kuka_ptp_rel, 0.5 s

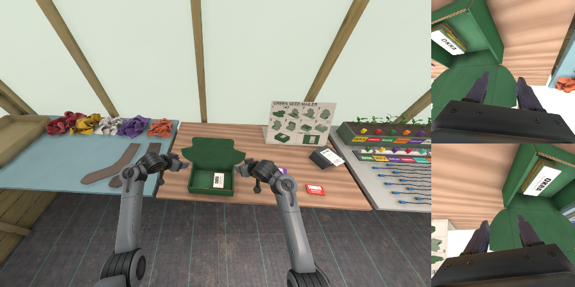R joints 29 2 -7 84 -44 -67 30, 668 -107 162, 58 26 -77, -41 91 0, 56. L joints 32 2 12 79 -61 -66 24, 676 208 163, 57 -30 -77, 47 88 0, 56. Torso joints 448. Base. Camera 238 5 801, 67 4 -74, 6 -100 0

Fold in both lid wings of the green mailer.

R: PTP_REL {A1 7.19, A2 -0.07, A3 -3.03, A4 -11.50, A5 4.85, A6 4.33, A7 -3.19}
L: PTP_REL {A1 5.46, A2 1.30, A3 -5.80, A4 -9.39, A5 9.21, A6 3.54, A7 -4.11}
